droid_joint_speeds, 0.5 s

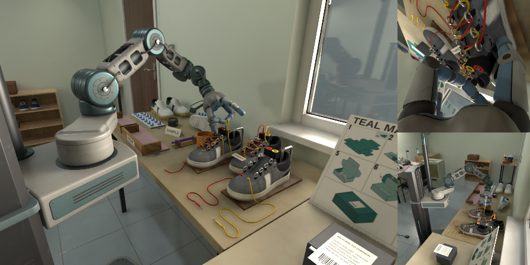R joints -44 49 50 81 62 36 -35, 559 -173 156, -18 -70 -69, 97 -25 0, 0, tips 0 -9 127, 98 0 156, 0 9 127, -97 0 156. Torso joints 583. Base. Camera -229 -583 456, 77 54 -35, 58 -82 0

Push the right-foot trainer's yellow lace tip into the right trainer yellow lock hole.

[-0.01, 0.01, 0.03, 0.01, -0.03, -0.02, 0.04, 1.00, 0.000, 0.000, 0.000, 0.000, 0.000, 0.000, 0.000, 0.000, 0.000, 0.000, 0.000, 0.000, 0.000, 0.000, 0.000, 0.000]
